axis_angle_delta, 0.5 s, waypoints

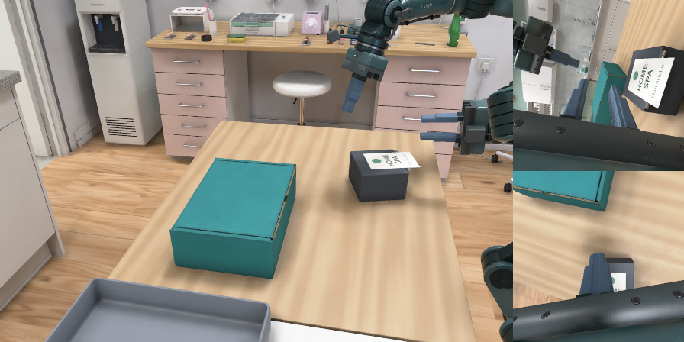R 625 61 1019, 27 27 -93, 44 -89 -13, 0. L 451 39 970, 100 -1 -8, -8 0 -100, 31. Base. Camera 595 1040 1411, 21 -84 -50, -97 -22 -3

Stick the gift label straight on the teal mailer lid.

right position: 0.0 0.0 0.0
left position: -2.3 -1.9 -7.8
